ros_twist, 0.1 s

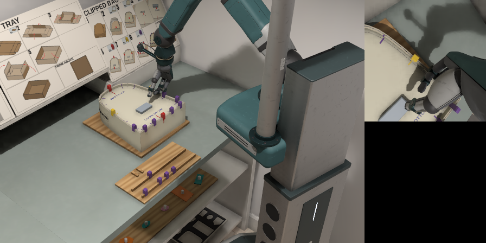R 508 174 914, -22 56 -80, 29 -74 -60, 15, tips 21 8 125, 20 38 111, 6 39 62. Base. Camera -830 993 1979, 65 -46 -60, -57 -82 1

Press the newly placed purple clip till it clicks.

twist: {linear: {x: 0.004, y: 0.003, z: -0.033}, angular: {x: 0.00, y: 0.00, z: 0.00}}
gripper: {position: 0.016}
thumb: {thumb_x: 0.000, thumb_y: 0.000, thumb_z: 0.000}
index: {index_x: 0.000, index_y: 0.000, index_z: 0.000}
middle: {middle_x: 0.000, middle_y: 0.008, middle_z: 0.015}
cmd_vel: {linear: {x: 0.000, y: 0.000}, angular: {z: 0.00}}
